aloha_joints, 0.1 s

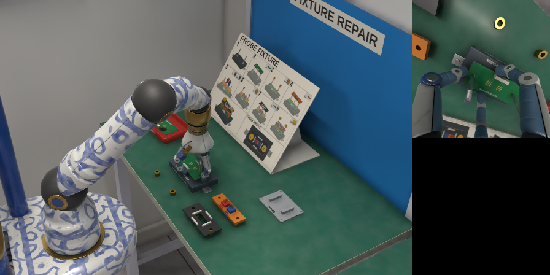R joints 28 40 61 112 -42 55 -44, 457 134 39, -1 1 -100, -14 99 1, 60, tips 0 -37 146, 33 19 147, -33 19 147. Torso joints 498. Base. Camera -8 -1093 1131, 30 75 -60, 93 -37 0
[0.491, 0.692, 1.060, 1.959, -0.740, 0.952, -0.774, 0.42, 0.000, -0.037, 0.146, 0.033, 0.019, 0.147, -0.033, 0.019, 0.147, 0.498, 0.000, 0.000, 0.000]

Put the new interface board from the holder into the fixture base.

[0.492, 0.691, 1.061, 1.961, -0.740, 0.951, -0.774, 0.45, 0.000, -0.040, 0.146, 0.036, 0.020, 0.147, -0.036, 0.021, 0.147, 0.498, 0.000, 0.000, 0.000]
